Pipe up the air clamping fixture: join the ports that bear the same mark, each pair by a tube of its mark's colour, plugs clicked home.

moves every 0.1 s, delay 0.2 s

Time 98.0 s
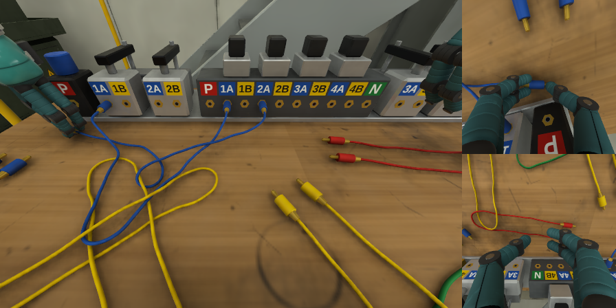C543 R568517294500600500400500496025t500478646i512521646m488521647e625448247 L416542317504599510410500543022t500519644i512481646m488480646e373458255 E500543

L499501491t500498500i500501500m500501500
Lt500501500i500499500m500499500
L500501499t500502500i500498500m500498500
Lt500504500i500496500m500496500
Lt500505500i500495500m500495500
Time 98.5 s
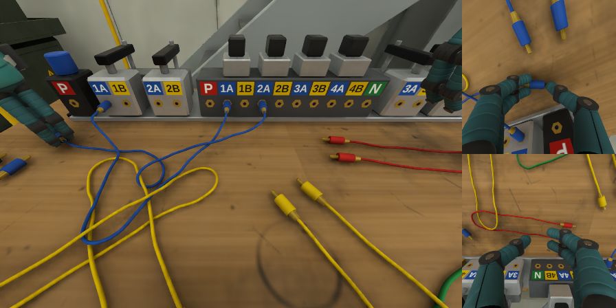C543 R568517294500600500400500496025t500478646i512521646m488521647e625448247 L416542311505599510415499552023t500520645i512480646m488479646e370455251 E500543

Lt500512501i500491501m500490501
Lt500512501
Lt500507500i500494500
Lt500502500i500497500m500498500
Lt500499500
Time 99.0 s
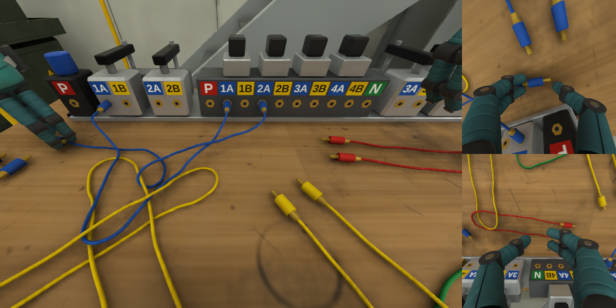C543 R568517294500600500400500496025t500478646i512521646m488521647e625448247 L416542311505599509415500552044t500532645i512471647m488470646e371455251 E500543

hold
hold
L500495500
L500490500
L500484500
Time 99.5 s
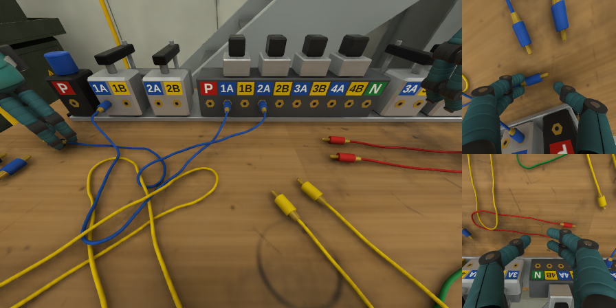C543 R568517294500600500400500496025t500478646i512521646m488521647e625448247 L416542311505599509415500552046t500532645i512469647m488469646e370455251 E500543

L500483500t500496500i500504500m500504500
L500488500499495500500t500492500i500507500m500507500
L501496500498488499500t500497500i500503500m500503500
L502499500498479499500t500498500i500502500m500502500
L502499499497473499500t500495500i500505500m500505500
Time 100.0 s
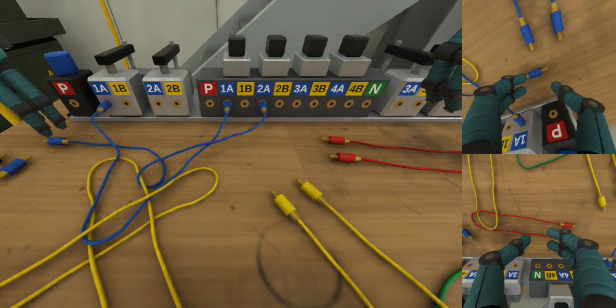C543 R568517294500600500400500496025t500478646i512521646m488521647e625448247 L416535311505600509412500548036t500527645i512474647m488473646e370452249 E500543

L502498499497470499500t500495500
L502499499497469499500m500505500e503497504
L501499499497469500500t500498500m500501500
L501498499497469500500t500495499i500504499m500504499
L502498499498469500500t500499500i500501500m500501500
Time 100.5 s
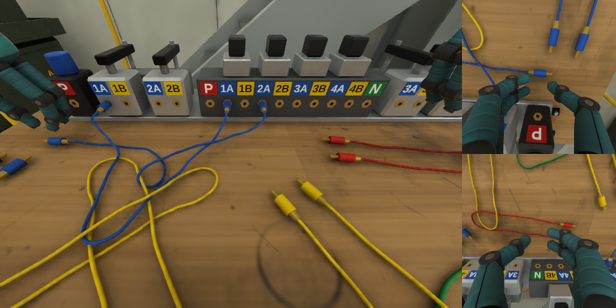C543 R568517294500600500400500496025t500478646i512521646m488521647e625448247 L417534310503600505401503491026t500522645i512479647m488478646e371452252 E500543

L502498499498469500500t500501500
L502498499498469500500
L502499499498469500500
L502499499498471501500
L502499499498474501500e504497504
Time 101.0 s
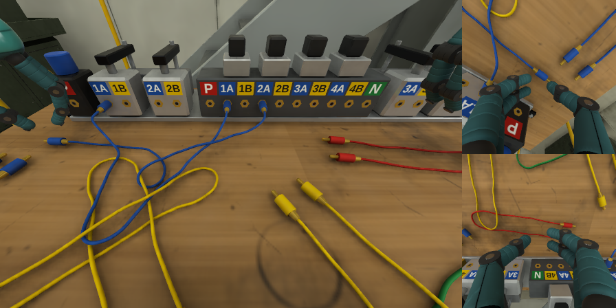C543 R568517294500600500400500496025t500478646i512521646m488521647e625448247 L418533310501600503419503441024t500521645i512480646m488479646e372452253 E500543

L501498500499480501500
L501499500499487500500
L500501499499493500500
L500500500
hold
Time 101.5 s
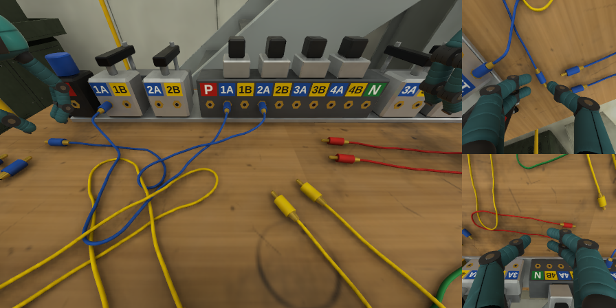C543 R568518294500600500400500496025t500478646i512521646m488521647e625448247 L419534309500600500447500415025t500522645i512480646m488479646e373452254 E500543

hold
L501505499500489500500
L502510498500477500500
L502514498500476500500
L501516499501481500500
L500516499500489500500
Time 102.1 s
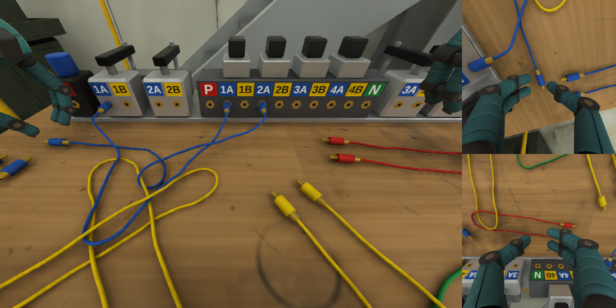C543 R568518294500600500400500496025t500478646i512521646m488521647e625448247 L419535309500600500463500407025t500522645i512480646m488479646e374453254 E500543

L500514500t500497500i500504500m500504500
L500512500t500496500
L500510500t500496500i500505500m500505500
L500505500t500496500i500505500m500505500
Lt500496500i500504500
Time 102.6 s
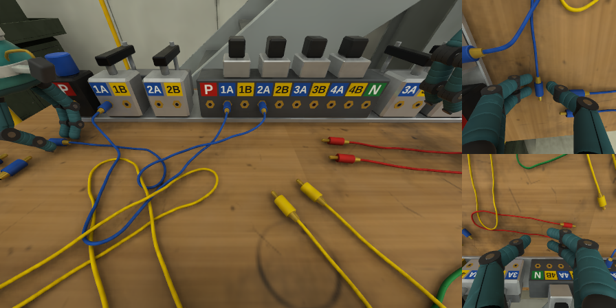C543 R568518294500600500400500496025t500478646i512521646m488521647e625448246 L419543309500600500480500402020t500519645i512482646m488482646e374457256 E500543

Lt500496500i500504500m500504500
Lt500496500i500504500m500504500
Lt500498500i500504500m500504500
L499504499t500496498i500503499m500503499
Lt500485493i500511495m500511495
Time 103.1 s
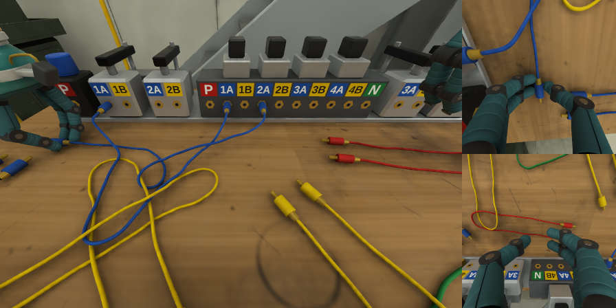C543 R568518294500600500400500496025t500478646i512521646m488521647e625448247 L419544309500600500480500402011t500515645i512488646m488487646e374457256 E500543

Lt500475486i500518491m500518491
Lt500472485i500521490m500521490
L499502499
L499498499t500474486
L499493499
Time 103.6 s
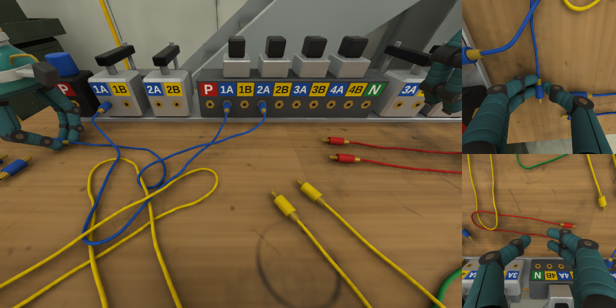C543 R568518294500600500400500496025t500478646i512521646m488521647e625448247 L419544309500600500480500402006t500512644i512490645m488488645e374458256 E500543

L500486500
L501481500501501500500e499488498
L504475499500506500500
L508470498500513500500
L516470496500522500500
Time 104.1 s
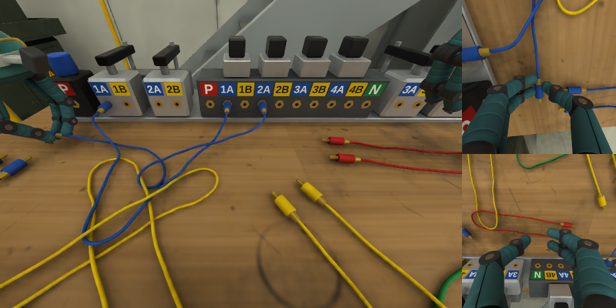C543 R568517294500600500400500496025t500478646i512521646m488521647e625448247 L420539309500600500480501402006t500512644i512490646m488488646e374454255 E500543

L524476493499529500500
L531483491499533500500
L535488492500534500500
L536495495500533500500e516498518
L537500498499533500500
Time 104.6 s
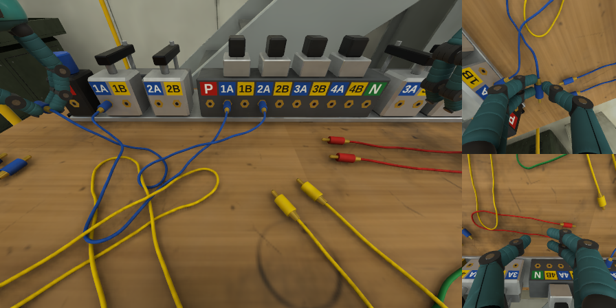C543 R568517294500600500400500496025t500478646i512521646m488521647e625448247 L432524305500600500435500424006t500512644i512490646m488488646e377449258 E500543

L536506502499534500500
L534512506500533499500
L532515510500531499500
L530516513500528499500
L524516518500522500500
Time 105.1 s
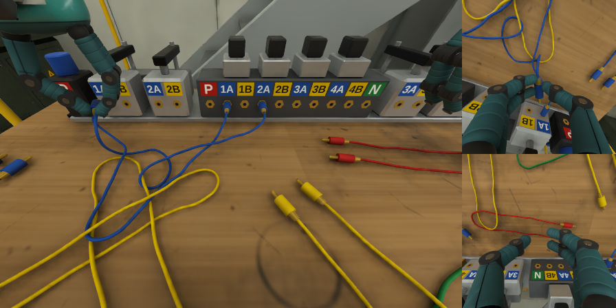C543 R568518294500600500400500496025t500478646i512521646m488521647e625448247 L451527306500600500403500478006t500512644i512490646m488488646e389453270 E500543

L516514522500514500500
L508511519500507500500e515505510
L503507514
L501502508
hold
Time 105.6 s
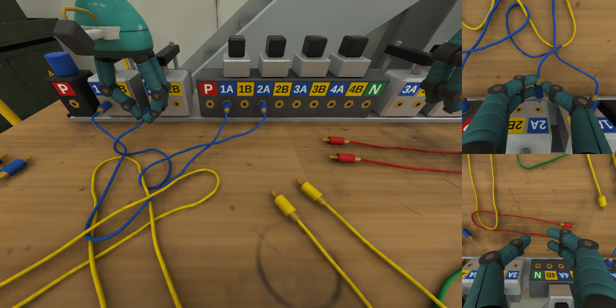C543 R568517294500600500400500496025t500478646i512521646m488521647e625448247 L461534314500600499400500507006t500512644i512490646m488488646e399458277 E500543

hold
hold
hold
L500501502500502500500
L500501504500504500500
L500501506500504500500
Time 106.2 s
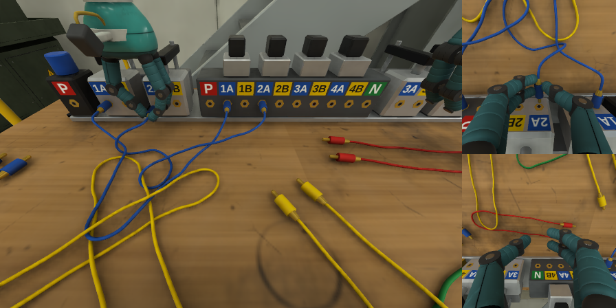C543 R568517294500600500400500496025t500478646i512521646m488521647e625448247 L461534316500600500400500507006t500512644i512490646m488488646e400458277 E500543

L500500506
L500500505
L500500506
L500500506
L500499506
